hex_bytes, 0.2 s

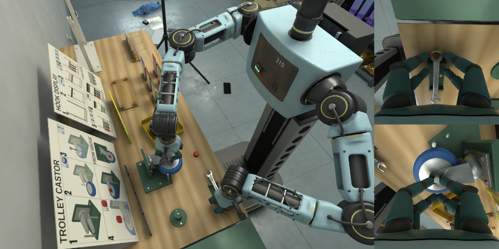R -60 770 419, 1 100 8, -99 0 16, 9, tips 17 -12 130, 19 13 130, -19 7 128, -19 -5 128. L 140 847 253, 0 100 -1, -92 -1 -39, 29, tips 19 22 131, 19 -23 131, -19 -23 131, -19 22 131. Base. Camera 1672, 0 81 59, 100 -1 0

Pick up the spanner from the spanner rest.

800800800800800800FFF8037E581D7F384A8258008208168007D781A7F88007FA800800800BE3800800800800800800800800800800800800800800800
